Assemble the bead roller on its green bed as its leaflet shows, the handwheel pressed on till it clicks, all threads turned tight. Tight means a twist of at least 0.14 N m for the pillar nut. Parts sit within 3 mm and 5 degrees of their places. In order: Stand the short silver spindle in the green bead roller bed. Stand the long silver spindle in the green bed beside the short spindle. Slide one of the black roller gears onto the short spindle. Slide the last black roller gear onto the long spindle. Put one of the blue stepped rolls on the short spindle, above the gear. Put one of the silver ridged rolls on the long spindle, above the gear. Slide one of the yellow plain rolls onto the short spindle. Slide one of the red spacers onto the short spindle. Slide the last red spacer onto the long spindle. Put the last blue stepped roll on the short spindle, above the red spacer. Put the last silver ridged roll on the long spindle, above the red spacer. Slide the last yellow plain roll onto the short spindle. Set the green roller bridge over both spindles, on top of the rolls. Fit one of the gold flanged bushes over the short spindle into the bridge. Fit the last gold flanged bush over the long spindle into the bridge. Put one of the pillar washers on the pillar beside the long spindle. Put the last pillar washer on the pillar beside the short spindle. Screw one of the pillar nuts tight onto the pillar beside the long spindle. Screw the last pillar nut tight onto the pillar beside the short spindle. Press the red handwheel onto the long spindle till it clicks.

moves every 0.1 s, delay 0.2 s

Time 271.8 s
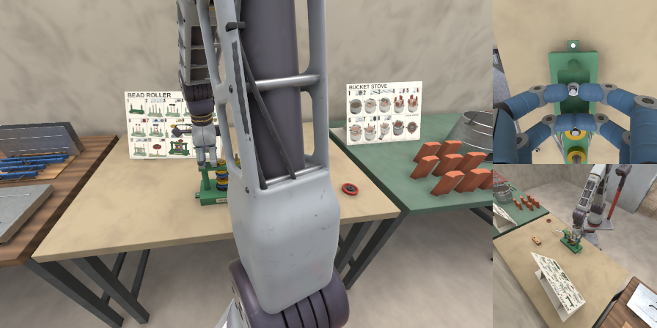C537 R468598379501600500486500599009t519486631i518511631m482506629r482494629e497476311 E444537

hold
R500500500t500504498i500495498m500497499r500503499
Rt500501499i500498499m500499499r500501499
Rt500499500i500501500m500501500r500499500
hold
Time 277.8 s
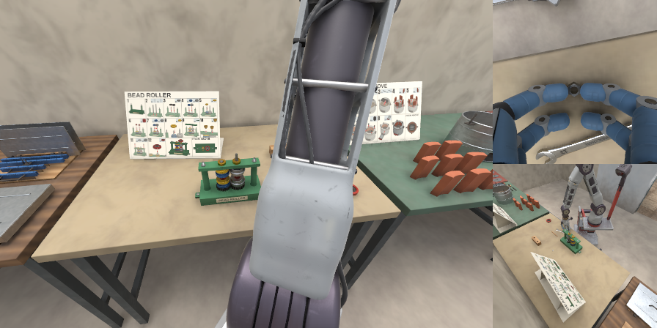C537 R540633361500600500400500502010t519486631i518513631m482512631r482487631e528483326 E444537

Ri500500499m500495500r500505500
Rm500495500r500505500
Rt500502499i500497498m500499499r500501499
Rt500504498i500493497m500497497r500503497
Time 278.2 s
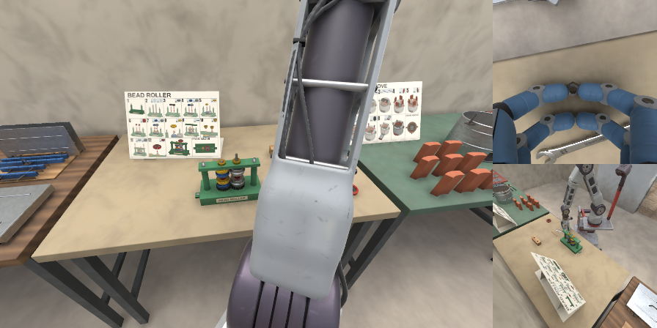C537 R540633361500600500400500502010t519485631i518512631m482507631r482493631e528483326 E444537

Rt500507497i500490495m500493495r500506495
Rt500504498i500494497m500496497r500504497
R500499500
R500495500t500504498i500494497
R500488500t500505498i500492497m500495498r500505498
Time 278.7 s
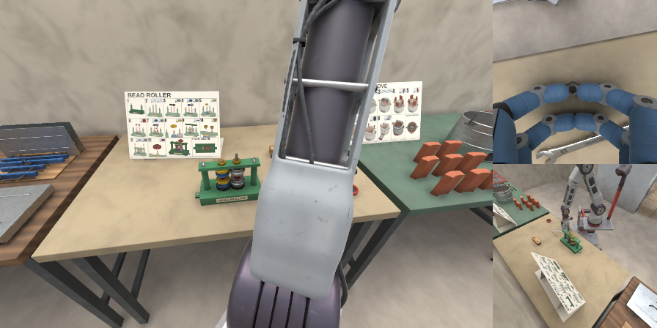C537 R540633361500600500400500502007t519487630i518510630m482506629r482494629e528483326 E444537

R499481501t500506497i500491496m500494497r500506497
R495471504500498500500t500507496i500490495m500493496r500507496
R488461509500496500500
R480455514500493500500
